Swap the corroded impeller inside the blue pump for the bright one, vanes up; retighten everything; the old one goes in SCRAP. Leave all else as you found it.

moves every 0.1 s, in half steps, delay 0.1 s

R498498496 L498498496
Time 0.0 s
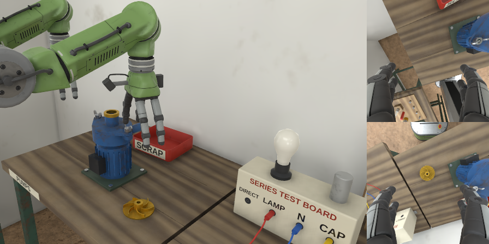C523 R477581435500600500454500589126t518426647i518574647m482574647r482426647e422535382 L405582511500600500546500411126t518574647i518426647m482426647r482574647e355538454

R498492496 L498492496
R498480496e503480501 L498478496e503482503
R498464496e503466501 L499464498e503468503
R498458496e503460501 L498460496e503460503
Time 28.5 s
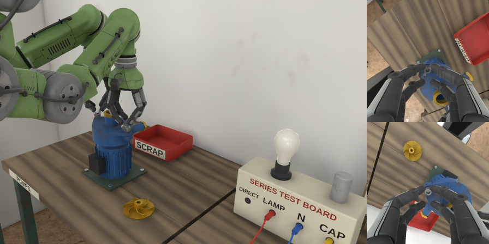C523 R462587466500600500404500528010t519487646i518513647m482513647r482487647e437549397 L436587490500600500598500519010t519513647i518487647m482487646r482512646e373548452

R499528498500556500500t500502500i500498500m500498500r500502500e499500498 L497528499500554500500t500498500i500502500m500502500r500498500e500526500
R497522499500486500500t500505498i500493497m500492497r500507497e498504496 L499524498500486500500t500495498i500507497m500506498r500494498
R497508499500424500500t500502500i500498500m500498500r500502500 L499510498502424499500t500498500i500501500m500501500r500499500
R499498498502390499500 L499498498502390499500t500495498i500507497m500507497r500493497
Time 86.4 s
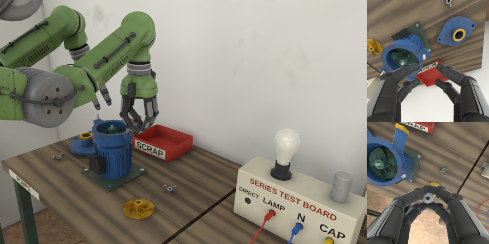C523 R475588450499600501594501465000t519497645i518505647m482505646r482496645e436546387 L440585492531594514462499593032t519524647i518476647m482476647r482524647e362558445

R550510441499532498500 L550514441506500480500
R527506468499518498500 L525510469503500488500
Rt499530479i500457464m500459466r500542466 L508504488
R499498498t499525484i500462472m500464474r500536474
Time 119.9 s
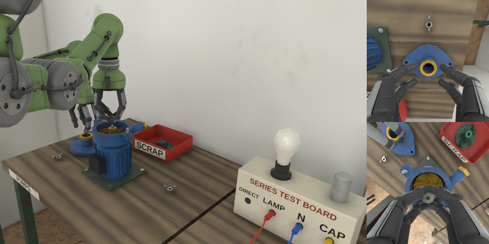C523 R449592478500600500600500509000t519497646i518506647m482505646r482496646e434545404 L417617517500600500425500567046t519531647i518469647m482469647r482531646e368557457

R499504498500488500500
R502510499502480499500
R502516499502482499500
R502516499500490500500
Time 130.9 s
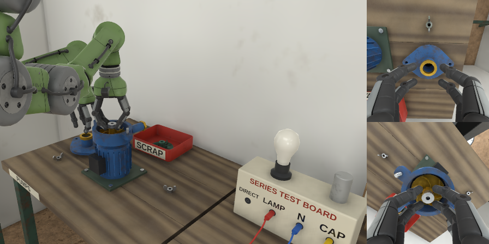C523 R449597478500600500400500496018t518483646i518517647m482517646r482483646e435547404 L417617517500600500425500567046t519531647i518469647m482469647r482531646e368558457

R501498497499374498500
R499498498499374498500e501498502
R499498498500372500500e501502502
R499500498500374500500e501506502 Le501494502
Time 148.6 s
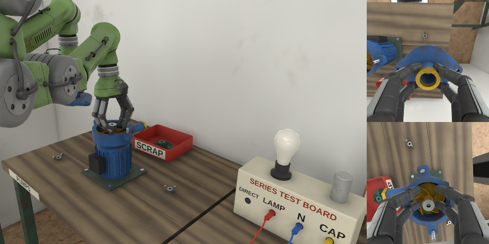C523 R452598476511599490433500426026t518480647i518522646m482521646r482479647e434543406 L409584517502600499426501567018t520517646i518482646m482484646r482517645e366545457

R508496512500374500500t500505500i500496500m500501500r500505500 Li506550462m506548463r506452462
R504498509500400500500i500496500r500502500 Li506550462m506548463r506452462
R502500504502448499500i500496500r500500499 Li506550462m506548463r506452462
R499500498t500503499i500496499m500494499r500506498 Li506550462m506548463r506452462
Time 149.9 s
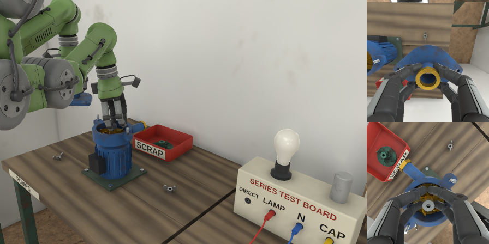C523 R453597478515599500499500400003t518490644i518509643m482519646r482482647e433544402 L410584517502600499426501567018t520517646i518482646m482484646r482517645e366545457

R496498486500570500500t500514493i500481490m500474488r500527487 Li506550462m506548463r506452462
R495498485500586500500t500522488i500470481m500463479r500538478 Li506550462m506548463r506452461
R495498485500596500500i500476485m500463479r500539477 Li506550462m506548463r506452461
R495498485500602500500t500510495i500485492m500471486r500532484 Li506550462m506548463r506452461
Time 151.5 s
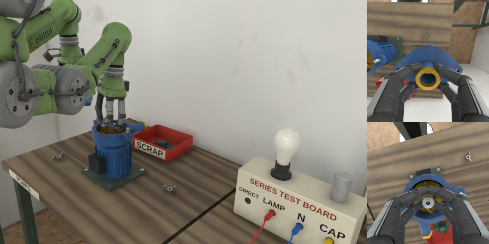C523 R447597477489599492442500582000t518494642i518504640m482517645r482484646e436549407 L410584517501600499426502567018t520517646i518482646m482484646r482517645e366545457

R485498505501602502500t500490503i500513505m500499500r500504499 Li506550462m506548463r506452461
R485498507501604502500i500513505r500502500 Li506550462m507548463r506452461
R487498510501602502500t500499500i500503501m500493497r500510497 Li506550462m507548463r506452461
R495500513501602502500t500516493i500480490m500474488r500528487 Li506550462m507548463r506452461
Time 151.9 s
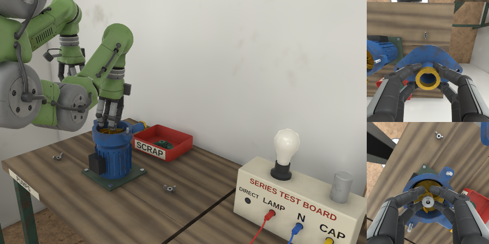C523 R446597479486599503520500598012t518486644i518514644m482518646r482483646e436558405 L410584516501600500426501567018t520517646i518482646m482484646r482517645e366545457

R501500511501594502500t500521490i500471484m500466482r500535481e497522495 Li506550462m507548463r506452461
R501498506501562502500t500509496i500485492m500474488r500526487e497510495 Li506550462m507548463r506452461
R501498502502526499500t500491503i500507503m500492497r500508497 Li506550462m507548463r506452461
Rt500481505i500520506m500504501r500494500 Li506550462m507548463r506452461
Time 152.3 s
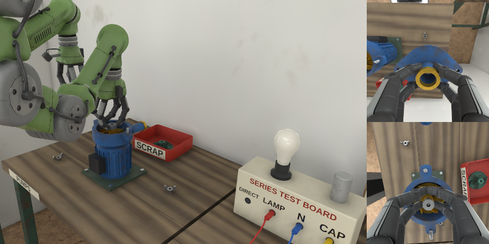C523 R446597481489599511572500569000t518494641i518505640m482518646r482483646e436563404 L409584517501600499426501567018t520517646i518482646m482484646r482517645e366545457

Rt500481505i500521506m500506501r500493500 Li506550462m507548463r506452461
R499498498500500500500t500488503m500506501r500493501 Li506550462m507548463r506452461
Ri500506501r500496500 Li506550462m507548463r506452461
Rt501500500m500501500r500499500 Li506550462m507548463r506452461
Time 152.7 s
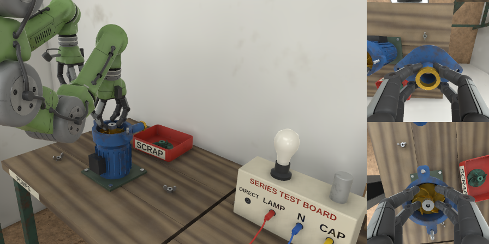C523 R446597482490599511574500567030t518476646i518522646m482522646r482478646e436563404 L409584517502600499426502567018t520517646i518482646m482484646r482517645e366545457

Rt500501500 Li506550462m507548463r506452461
Ri500499500 Li506550462m507548463r506452461
Rt500501500 Li506550462m507548463r506452461
Li506550462m507548463r506452461
Rt500501500i500499500 Li506550462m507548463r506452461
R500500496 Li507550462m507548463r506452461
Li507550462m507548463r506452461
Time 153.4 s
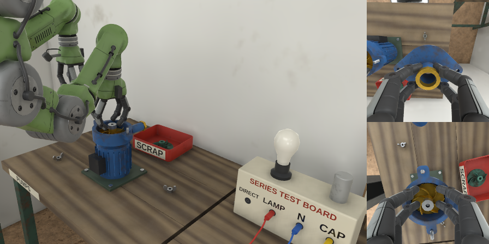C523 R446597482490599511574500567032t518476647i518524647m482524647r482475647e436563404 L410584517502600499426502567018t520517646i518482646m482484646r482517645e366545457

R502484495500494500500t500505500i500495500m500495500r500505500 Li507550462m507548463r506452461
R507456492500482500500 Li507550462m507548463r506452461
R520446486499454498500t500505500i500495500m500495500r500505500 Li507550462m507548463r506452461
R536460477498416496500t500505500i500495500m500495500r500505500 Li507550462m507548463r506452461
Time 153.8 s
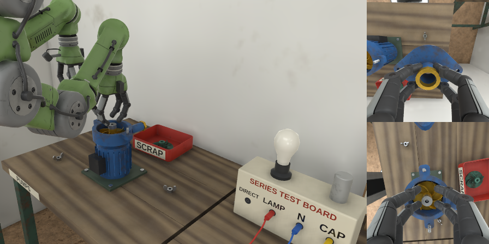C523 R447592481489599510568500573024t518480647i518520647m482520647r482479647e436561405 L410584517502600499426502567018t520517646i518482646m482484646r482517645e366545457

R546476470498390496500t500501500i500499500m500499500r500501500 Li507550462m507548463r506452461
R551484467498380496500t500509497i500487496m500487496r500513496 Li507550462m507548463r506452461
R551488467500378496500t500501500i500498500m500498500r500502500 L511486486i507550462m507548463r506452461
R549490468500378496500t500506498i500492497m500491497r500508497e510442498 L531478466i507550462m507548463r506452461e508502494
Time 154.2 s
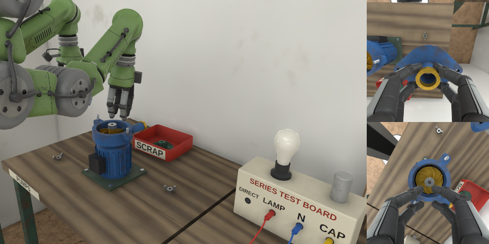C523 R455588476488599502510500600015t518484646i518516646m482516646r482484646e439549405 L410584517502600499426502567018t520517646i518482646m482484646r482517645e366545457

R548494466502378495500t500497502i500504502m500504502r500497502e506466499 L550472446i507550462m507548463r506452461e513496490
R550496466502378495500t500498501e506492499 L562472434i507550462m507548463r506452461e516492488
R550500466504378494500r500496502e504508500 L569478426i507550462m507548463r506452461e518488487
R549498468505378496500e503508497 L573484424i507550462m507548463r506452461e521492488
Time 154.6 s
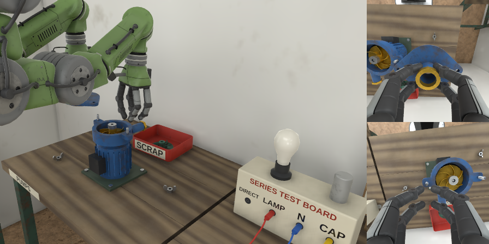C523 R466587470493600494431499572012t518486646i518514646m482513646r482487646e441542404 L418581508501600500426501567018t520517646i518482646m482484646r482517645e368544455

R549500468505378497500e506504484 L573488424i507550462m507548463r506452461e526498490
R548504466504378498500e505506482 L571492425i507550462m507548463r506452461e529498491
R548514466504380500500e504512480 L569496426i507550462m507548463r506452461e531494490
R548532466504380500500e506520480 L569500426i507550462m507548463r506452460e533494491
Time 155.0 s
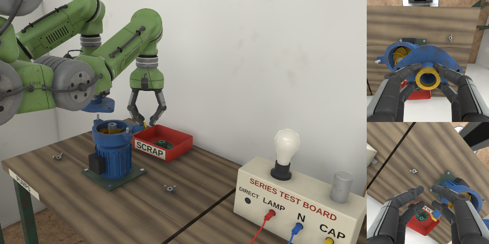C523 R477587464500600495400500495014t518485647i518515647m482515647r482485647e442543401 L434579493501600500426501567018t520517646i518482646m482484646r482517645e373544453

R545560468503384501500e503512488 L564502433i507550462m507548463r506452460e533498491
R542592472503390501500e501506488 L554504444i507550462m507548463r506452460e529498491
R538616473503400503500 L535502462i507550462m507548463r506452461e519496493
R537626474505406502500e502524490 L516498482i507550462m507548463r506452461e508496498
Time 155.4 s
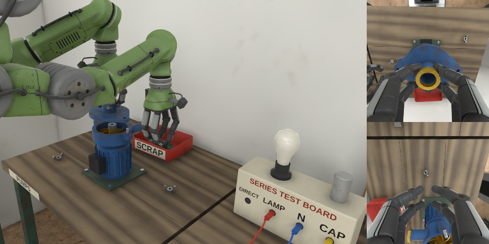C523 R488602458501600498442499418014t518485647i518515647m482515647r482485647e443546397 L448582479501600500426501567018t520517646i518482646m482484646r482517645e379544451

R532612479504418500500 L500494496i507550462m507548463r506452460e502498499
R524586485503436501500 Li507550462m507548463r506452460e498496501
R513556490502458499500 Li507550462m507548463r506452460
R505524496 Li507550462m507548463r506452460
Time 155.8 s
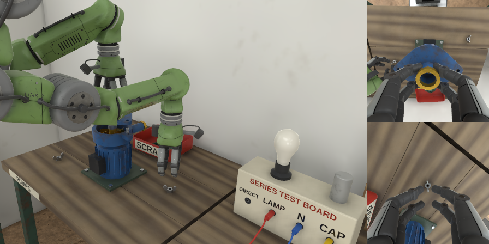C523 R494623454499600499491499400014t518485647i518515647m482515647r482485647e445551396 L449582478501600500426501567018t520517646i518482646m482484646r482517645e380544450

Li507550462m507548463r506452460
Li507550462m507548463r506452460
R497496497500500500500 Li507550462m507548463r506452460
Li507550462m507548463r506452460
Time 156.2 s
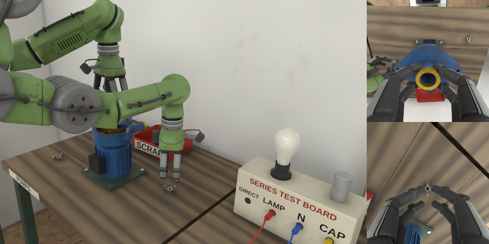C523 R495625454500600500496500400014t518485647i518515647m482515647r482485647e445552395 L449582478501600500426501567018t520517646i518482646m482484646r482517645e380544450

Li507550462m507548463r506452460
Li507550462m507548463r506452460
Li507550462m507548463r506452460
Li507550462m507548463r506452460
Li507550462m507548463r506452460
Re497534497 L496492500i507550462m507548463r506452460
R495498498 Li507550462m507548463r506452460
Li507550462m507548463r506452460
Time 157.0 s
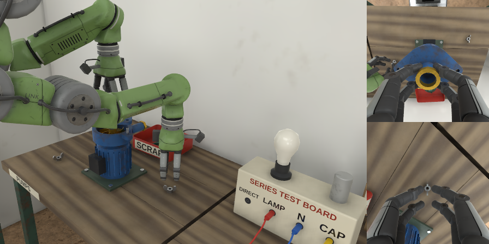C523 R495625454500600500496500400014t518485647i518515647m482515647r482485647e445552395 L449582478501600500426501567018t520517646i518482646m482484646r482517645e380544450

Li507550462m507548463r506452460
Li507550462m507548463r506452460
R497502499e503490503 L497494499i507550461m507548463r506452460
R497522499500504500500 L496502500i507550461m507548463r506452460
R496544502500506500500 L496510500502500499500i507550462m507548463r506452460
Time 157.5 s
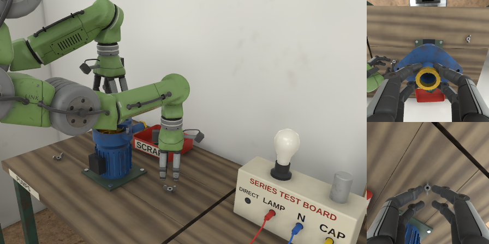C523 R494625454500600500496500400014t518485647i518515647m482515647r482485647e445552395 L449582478501600500426501567018t520517646i518482646m482484646r482517645e380544450

R496554500 L496518500502500499500i507550462m507548463r506452460e492504497
R498544501501502497500t500503500i500497500m500497500r500503500 L497516499i507550462m507548463r506452460
R497526499t500505500i500495500m500494500r500505500 L497516497i507550462m507548463r506452460
Rt500505500i500495500r500505500 L497516497i507550462m507548463r506452460
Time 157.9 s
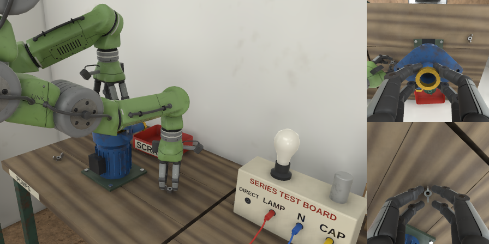C523 R494634455500600500493500400013t518486647i518515647m482515647r482485647e446555397 L449587479502600500426501567018t520517646i518482646m482484646r482517645e379545450

Rt500505500i500494500m500494500r500505500 L497516497i507550462m507548463r507452460
Rt500505500i500494500m500494500r500505500 L497512499i507550462m507548463r507452460
Rt500505500i500494500m500494500r500505500 L499504498i507550462m507548463r507452460
Rt500507497i500490495m500490495r500510496 L497498499i507550462m507548463r507452460
